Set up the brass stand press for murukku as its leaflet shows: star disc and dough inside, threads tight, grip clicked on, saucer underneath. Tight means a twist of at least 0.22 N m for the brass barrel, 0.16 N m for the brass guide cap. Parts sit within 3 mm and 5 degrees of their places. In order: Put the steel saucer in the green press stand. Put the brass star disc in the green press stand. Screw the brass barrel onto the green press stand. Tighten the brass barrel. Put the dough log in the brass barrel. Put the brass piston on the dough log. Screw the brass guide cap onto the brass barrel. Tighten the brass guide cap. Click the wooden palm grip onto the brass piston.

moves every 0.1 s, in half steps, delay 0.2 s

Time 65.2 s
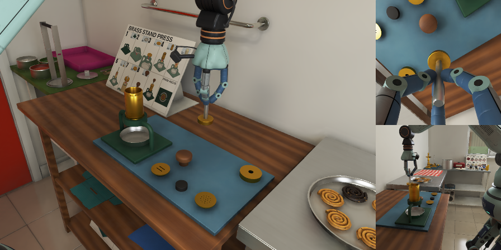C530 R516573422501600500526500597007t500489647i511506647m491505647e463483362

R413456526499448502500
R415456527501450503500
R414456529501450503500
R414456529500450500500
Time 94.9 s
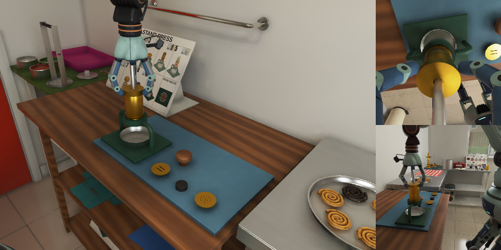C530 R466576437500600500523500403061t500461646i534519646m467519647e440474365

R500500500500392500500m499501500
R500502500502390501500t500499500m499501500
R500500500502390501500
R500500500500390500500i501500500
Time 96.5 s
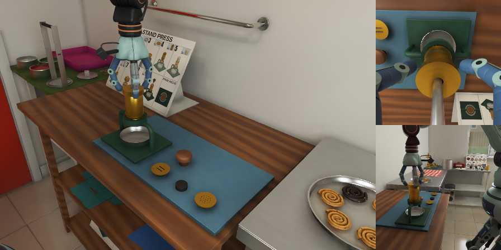C530 R466576437500600500451500587065t500459646i535520646m465520647e440474365

R500500500500392500500
R500500500500392500500
R500500500503390499500
R500500500503390499500
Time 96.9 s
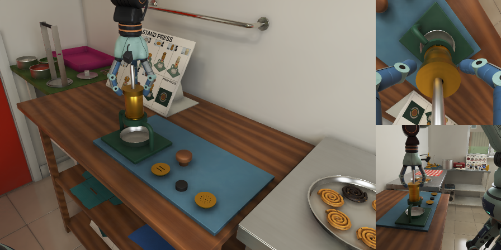C530 R466576437499600500406500533065t500459646i535520646m465520647e440474365

R500500500500388500500
R500500500500396500500
R500500500500438500500
R500500500500480500500
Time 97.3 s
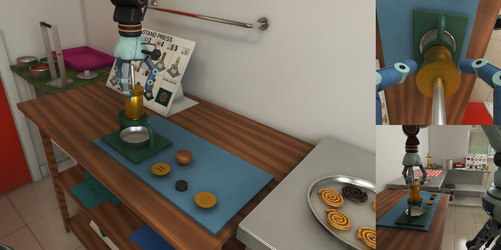C530 R466576437500600500412500452065t500459646i535520646m465520647e440474365

hold
hold
R500502500500504500500t500504500i496498500m504498500
R500502500500506500500
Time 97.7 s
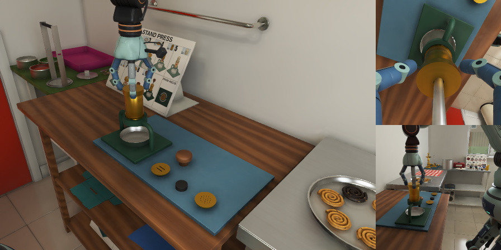C530 R466576437500600500422500437065t500459646i535520646m465520647e440474365

Rt500504500i496498500m504498500
R500500500500508500500t500504500i496498500m504498500
R500500500500544500500t500504500i499500500m504498500
R500500500500582500500t500500501m501499500
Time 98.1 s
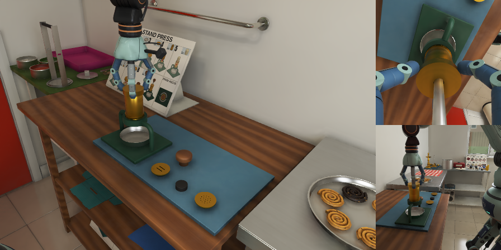C530 R466576437500600500420500440058t500463646i532519646m468518647e440474365

R500500500500598500500t500503499i494497498m505496498
R500500500500602500500t500507498i489494497m510493497
R500500500498602499500t500510497i486493496m512491496
R500500500498602499500
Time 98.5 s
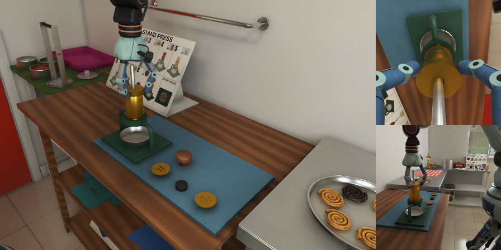C530 R466576437500600500400500496056t500464647i532518646m470518647e440474365

R500500500500602500500i488494497
R500500500499604502500
R500500500499602502500t500510497
R500500500498602499500
